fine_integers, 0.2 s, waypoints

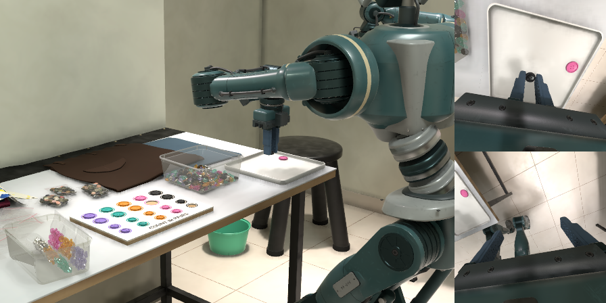R 352 -298 221, 0 0 -100, -5 -100 0, 110. L 424 26 60, 1 -1 -100, 13 -99 1, 19. Base. Camera -876 1332 602, 72 -63 -29, -66 -75 1
35204,-29809,22125,-31368,755,8,11000,42442,2610,5979,31259,1996,84,1867,0,0,0

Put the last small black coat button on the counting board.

35200,-29809,22131,-31378,757,1,11000,38479,6874,5879,31306,2012,-41,1380,-18,1,2
